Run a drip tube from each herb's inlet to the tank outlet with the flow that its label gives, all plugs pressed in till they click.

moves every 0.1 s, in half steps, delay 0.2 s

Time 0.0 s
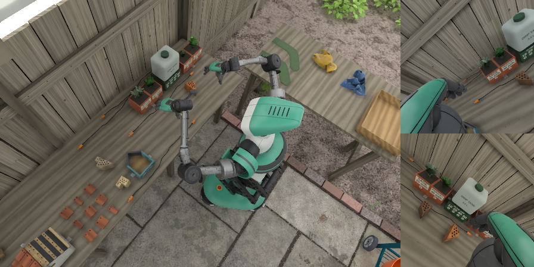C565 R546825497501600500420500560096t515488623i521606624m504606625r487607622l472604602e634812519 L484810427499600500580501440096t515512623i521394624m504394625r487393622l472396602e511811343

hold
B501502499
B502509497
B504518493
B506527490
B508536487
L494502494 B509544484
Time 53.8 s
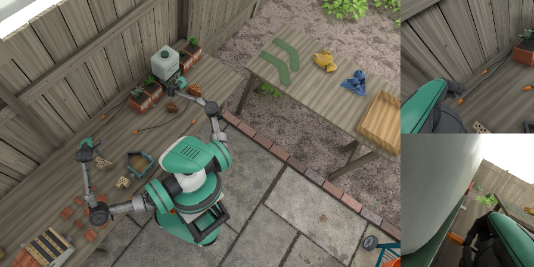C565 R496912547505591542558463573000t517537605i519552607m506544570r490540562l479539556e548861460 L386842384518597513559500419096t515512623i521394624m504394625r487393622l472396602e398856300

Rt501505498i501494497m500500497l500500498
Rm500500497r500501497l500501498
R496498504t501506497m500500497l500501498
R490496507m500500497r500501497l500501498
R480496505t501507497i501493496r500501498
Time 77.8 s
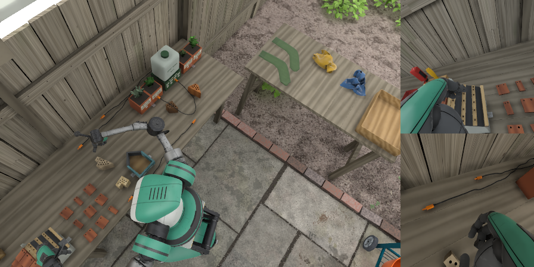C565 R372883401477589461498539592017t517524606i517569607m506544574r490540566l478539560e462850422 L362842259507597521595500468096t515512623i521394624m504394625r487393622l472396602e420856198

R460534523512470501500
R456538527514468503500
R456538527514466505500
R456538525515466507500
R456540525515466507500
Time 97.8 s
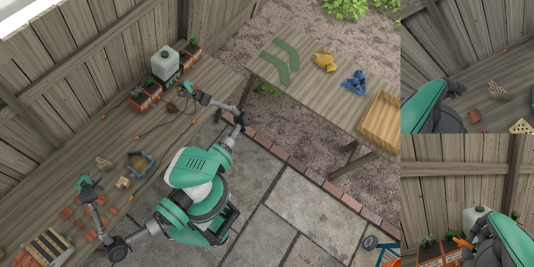C565 R494836477435574515489471595001t518535607i518557608m506545563r490543556l478542551e597858445 L391842336514597517578500438096t515512623i521394624m504394625r487393622l472396602e425856258

R527582562497532482500
R521580567495532482500
R515580571493532482500
R511578573491532483500
R505576576491532483500
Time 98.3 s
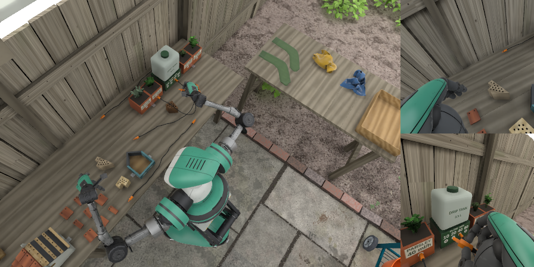C565 R502859495454584527513476596001t518535607i518557608m506545563r490543556l478542551e598860444 L391842336514597517578500438096t515512623i521394624m504394625r487393622l472396602e425856258

R501576576491534485500
R497578576489534487500e450494528
R495582573489534487500e442490528 Le498500498
R493582569487532487500
R491584565487532487500
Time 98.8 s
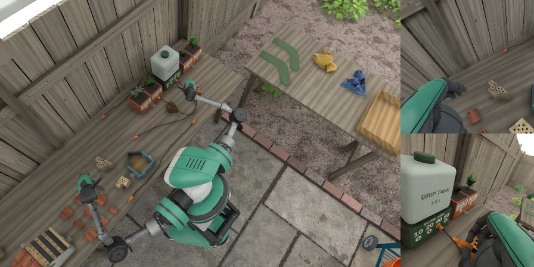C565 R504880515475592529538482591001t518535607i518557608m506545563r490543556l478542551e586859451 L391842336514597518578500438096t515512623i521394624m504394625r487393622l472396602e425856258

R486576553487530491500
R487568541489526493500
R490550527492518495500
R493534519496512496500
R495516508498506498500
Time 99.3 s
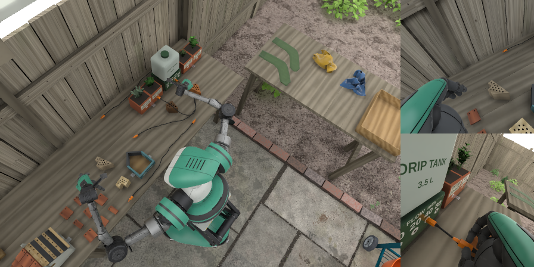C565 R502899527489597523558488581001t518535607i518558608m506545563r490543556l478542551e569860457 L391842336514597517578500438096t515512623i521394624m504394625r487393622l472396602e425856259

R498506502
hold
hold
hold
hold
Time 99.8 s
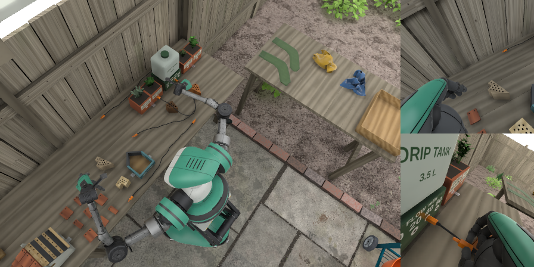C565 R502901529491597522560488579001t518535607i518558608m506545563r490543556l478542551e566861457 L391842336514597517578500438096t515512623i521394624m504394625r487393622l472396602e425856258

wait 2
R489504509
R473512520500498500500
R462518527500496500500
R458522529500494500500
R462530527
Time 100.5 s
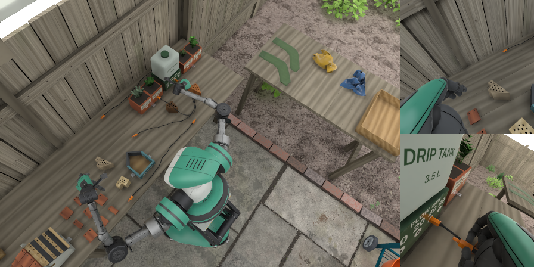C565 R499903531491597522559488580001t518535607i518558608m506545563r490543556l478542551e563861457 L391842336514597517578500438096t515512623i521394624m504394625r487393622l472396602e425856258

R468534522
R473528518
R479520516
R485508511
R491502509
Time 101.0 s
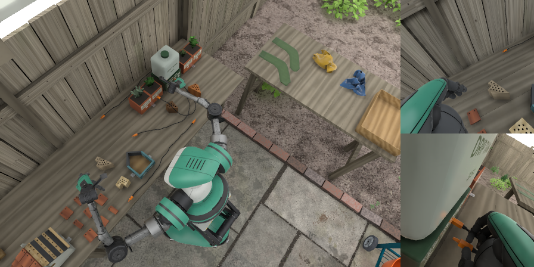C565 R489910538490597521557488581001t518535607i518558608m506545563r490543556l478542551e549864458 L391842336514597517578500438096t515512623i521394624m504394625r487393622l472396602e425856258

R492500507
R492500505
R492498505t503526479i507472477
R494498504
R496498502
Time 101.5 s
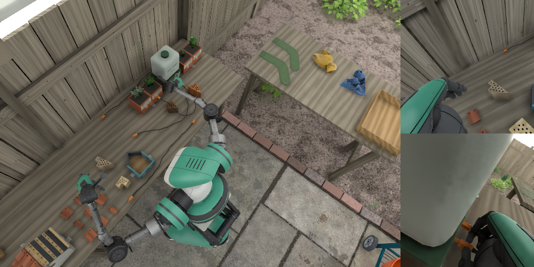C565 R486911540490597522557488581001t518535607i518558608m506545563r490543556l478542551e545864457 L391842336514597517578500438096t515512623i521394624m504394625r487393622l472396602e425856258

R498500502
hold
hold
Rt503524481i507471474
hold
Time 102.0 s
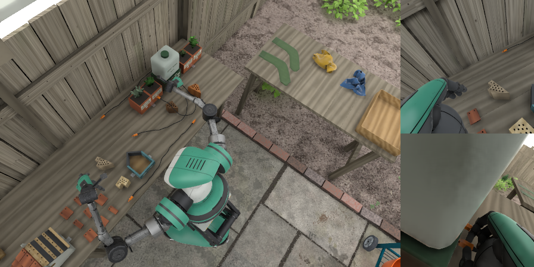C565 R486911541490597522557488581000t517537606i518558609m506545563r490543556l478542551e544864457 L391842336514597517578500438096t515512623i521394624m504394625r487393622l472396602e425856258

hold
R496500502
R492500505
R488500507t503524483i507471473
R488500507
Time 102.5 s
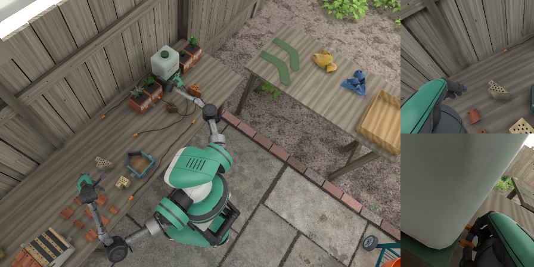C565 R486911541490597522557487581000t517537605i518559609m506545563r490543556l478542551e543864457 L391842336514597517578500438096t515512623i521394624m504394625r487393622l472396602e425856259

R490500505
R494500502500498500500
hold
hold
Rt505523485i507470472
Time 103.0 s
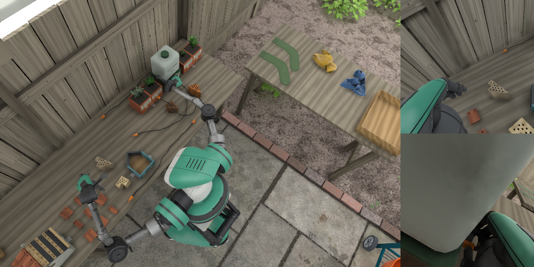C565 R485911542490597522557487581000t515537605i518559609m506545563r490543556l478542551e542864457 L391842336514597517578500438096t515512623i521394624m504394625r487393622l472396602e425856259

hold
hold
R496500500t504518489i506475480
R498500498t501507497i502490495
Rt500499500i500501500
R500500498i500502500
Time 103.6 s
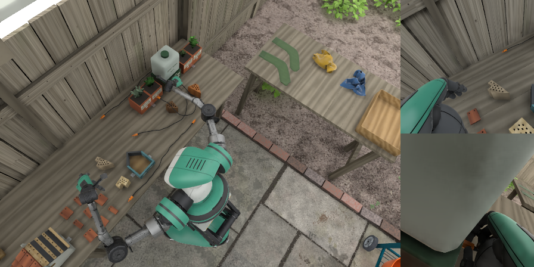C565 R485911542490597522557487581000t516536605i518558609m506545563r490543556l478542551e542864457 L391842336514597517578500438096t515512623i521394624m504394625r487393622l472396602e425856258

R504500496t499498500i499503500
R510502493t499497500i499503500
R519504489t500495500i499505499m500500502r500499501l500499501
R523504486t501497501i499503499m500499506r500499502
R521502488t502498501i500502499r500498506l501498505
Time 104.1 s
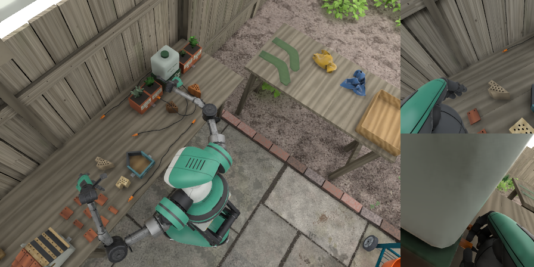C565 R486912540490597522557487582006t515533605i518562609m506545563r490543556l478542551e546864457 L391842336514597517578500438096t515512623i521394624m504394625r487393622l472396602e425856258

R512502493i500499499m500500506r500499504l501499503
Rm500500506r500498504l501499506
Rr500498503
Rr500499503l501499504
Rl500500502
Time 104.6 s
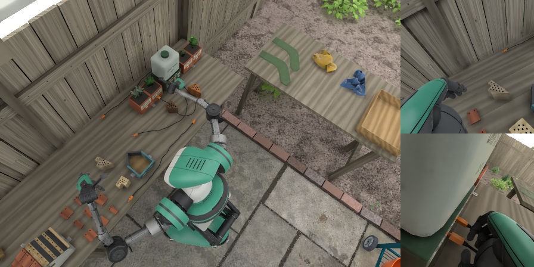C565 R489912538490597522557488581008t517531606i518564608m506544573r490540562l478540557e550864458 L391842336514597517578500438096t515512623i521394624m504394625r487393622l472396602e425856258

Rm500500501r500500502l500500501
Rr500500502
Rt501505500i501495500r500501502
hold
Rt500504500i500495500
Ri501495500
Ri501495500
